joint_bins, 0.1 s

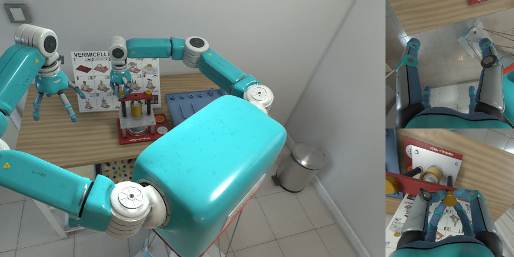R joints 94 28 -76 65 -84 91 -152, 542 -75 247, 0 0 -100, 88 47 0, 22, tips 0 -16 123, 18 0 123, 0 19 123, -18 0 123. L joints 98 57 -60 93 -72 109 -28, 449 207 409, 0 0 -100, 0 -100 0, 126, tips 0 73 123, 73 0 123, 0 -73 123, -73 0 123. Torso joints 484. Base. Camera -186 401 973, 39 -56 -73, -73 -67 12

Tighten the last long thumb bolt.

131 128 123 128 133 125 169 14 128 127 129 129 128 129 128 130 129 128 128 128 128 128 128 128 128 128 128 255 128 128 128 128 128 128 128 128 128 128 128 128 128 128 128 128
